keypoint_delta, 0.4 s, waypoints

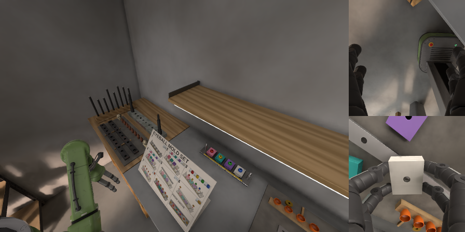R 582 672 9, 0 100 -1, -99 0 14, 43, tips 18 -29 146, 18 29 146, -18 29 146, -18 -30 146. L -353 614 278, 0 100 0, 100 0 -7, 126, tips 18 74 147, 18 -74 147, -18 -74 147, -18 74 147. Base. Camera 751, 0 59 81, 100 0 0

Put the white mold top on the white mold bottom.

R418496627482500494516500509t500512497i500482495m500483495r500517495 L500500500 B500500500
